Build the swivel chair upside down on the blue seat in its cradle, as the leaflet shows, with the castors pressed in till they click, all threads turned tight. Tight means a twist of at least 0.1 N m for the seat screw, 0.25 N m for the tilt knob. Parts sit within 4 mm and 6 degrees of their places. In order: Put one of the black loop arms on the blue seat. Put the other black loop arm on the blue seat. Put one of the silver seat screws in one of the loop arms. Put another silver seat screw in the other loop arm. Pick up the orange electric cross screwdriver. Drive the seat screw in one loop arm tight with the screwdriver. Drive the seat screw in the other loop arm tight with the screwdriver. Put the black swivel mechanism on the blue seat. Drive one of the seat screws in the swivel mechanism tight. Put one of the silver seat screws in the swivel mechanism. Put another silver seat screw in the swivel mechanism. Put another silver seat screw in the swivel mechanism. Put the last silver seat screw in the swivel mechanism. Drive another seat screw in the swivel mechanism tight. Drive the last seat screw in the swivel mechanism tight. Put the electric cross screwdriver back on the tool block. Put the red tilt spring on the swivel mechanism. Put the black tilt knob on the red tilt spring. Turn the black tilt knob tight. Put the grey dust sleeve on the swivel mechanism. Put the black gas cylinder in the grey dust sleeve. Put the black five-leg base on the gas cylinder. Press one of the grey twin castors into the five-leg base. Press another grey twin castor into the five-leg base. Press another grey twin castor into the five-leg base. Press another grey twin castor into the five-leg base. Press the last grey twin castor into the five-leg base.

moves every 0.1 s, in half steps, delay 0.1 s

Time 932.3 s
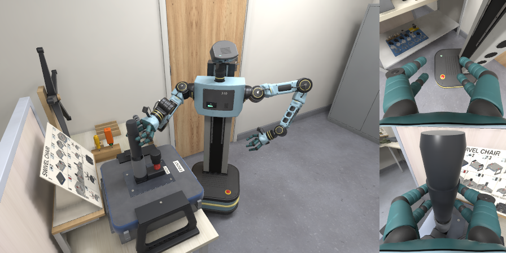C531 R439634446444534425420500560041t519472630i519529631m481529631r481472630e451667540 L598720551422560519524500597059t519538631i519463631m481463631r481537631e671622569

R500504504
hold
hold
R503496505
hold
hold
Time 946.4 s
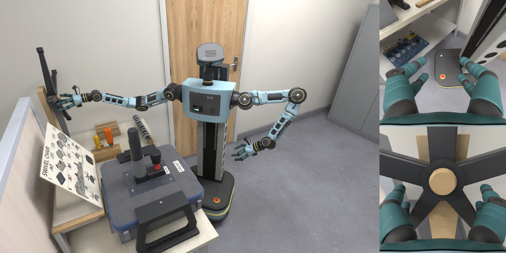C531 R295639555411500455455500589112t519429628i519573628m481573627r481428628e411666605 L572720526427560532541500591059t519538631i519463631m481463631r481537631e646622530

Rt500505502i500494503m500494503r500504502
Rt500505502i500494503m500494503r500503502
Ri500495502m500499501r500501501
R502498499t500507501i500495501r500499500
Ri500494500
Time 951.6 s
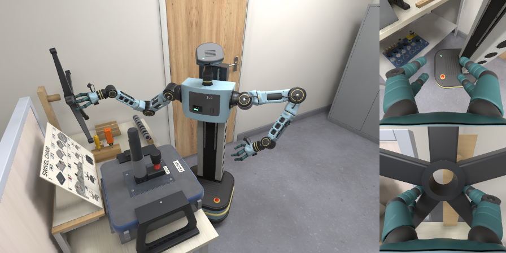C531 R325639549412517455455500589061t518463630i519540631m481567630r481436631e421678609 L572720526427560532541500591059t519538631i519463631m481463631r481537631e646622530

R567482390507498487500e461468475
R558486407504498491500e466468480
R545488432503498494500i499455486m499449503r499545503
R534484454
R522484477
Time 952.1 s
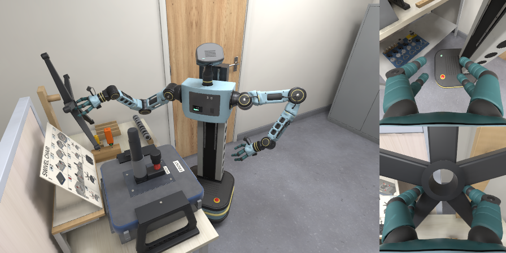C531 R336638530414526456454501589061t518463630i519540631m481566630r481436631e415672605 L572720526427560532541500591059t519538631i519463631m481463631r481537631e646622531

R513486491
R508490498
hold
Ri499455486m499450503r499544503
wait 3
Ri499455486m499450503r499544503
R508490502i499455486m499450503r499543503
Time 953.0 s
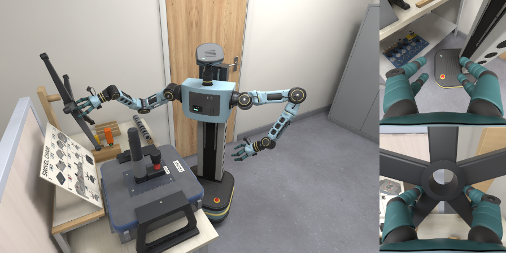C531 R337637529414526455454500589061t518463630i519540631m481566630r481436631e414671604 L572720526427560532541500591059t519538631i519463631m481463631r481537631e646622531

R508488502i499455486m499450503r499543503
Ri499455486m499451503r499543503
Ri499455486m499451503r499543504
Ri499455486m499451503r499543504
Ri499455486m499451503r499543504
Ri499455486m499451503r499543504
Ri499455486m499451503r499542504
R506486503i499455486m499451503r499542504e500492500 L504494503e500494500
R506478503i499455486m499451503r499542504e500484500 L504486503e500486500
R506466503i499455486m499451503r499542504e500474500 L503476501e500476500
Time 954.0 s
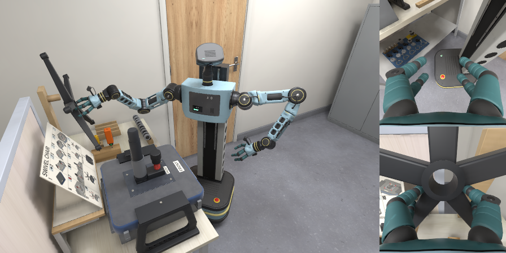C531 R337636529414526455454500589061t518463630i519540631m481566630r481435631e414670604 L572719526427560532541500591059t519538631i519463631m481463631r481537631e646622531

R505458502i499455486m499451503r499542504e499464498 L504466500e499466498
R505448502i499455486m499452503r499542504e499454498 L504456500e499456498
R505438502i499455486m499452504r499541504e497446499 L504448503e500448500
R506430503i499455486m499452504r499541504e496440497 L504440503e500440504
R506424503i499455486m499452504r498541504e494438497 L504434503e498436505
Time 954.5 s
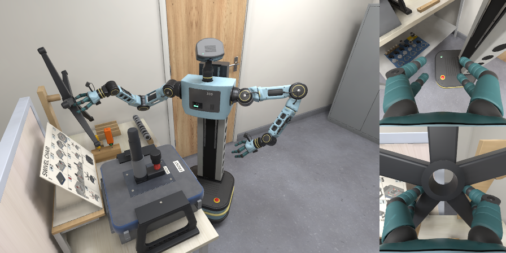C531 R337627529414526455454500589061t518462630i519540631m481566630r481435631e414661604 L571710526427560532541500591059t519538631i519463631m481463631r481537631e646612531

R506430503t500530494i499455486m498452504r498541504e496440497 L504438500e500440504
R505432502i499455486m498452504r498541504e496442497 L504440500e499442503
R507438501i499455486m498452503r498541504e499446498 L503448501e500448500
R507438501t501530493i499456486m498452504r498540504e499446498 L504448503e500448500
R508438502499500503500i499456486m498452504r498540504e500446500 L504448503e500448500
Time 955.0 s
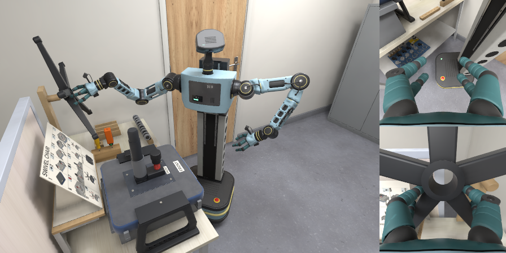C531 R337615529414526455454500589061t518462631i519540631m481566630r481435631e413650604 L572699526427560532541500591059t519538631i519463631m481463631r481537631e646600532

R506438503i499456486m498453504r498540504e500446500 L504448503e500448500
R506440503i499456486m498453504r498540504e500448500 L504448503e501448497
R506442503i499456486m498453504r498540504e500448500 L504450503e501450497
R506442503i499456486m498453504r498540504e500448500 L504450500e501450497
R506442503i498456486m498453504r498540504e500448500 L504450500e501450497
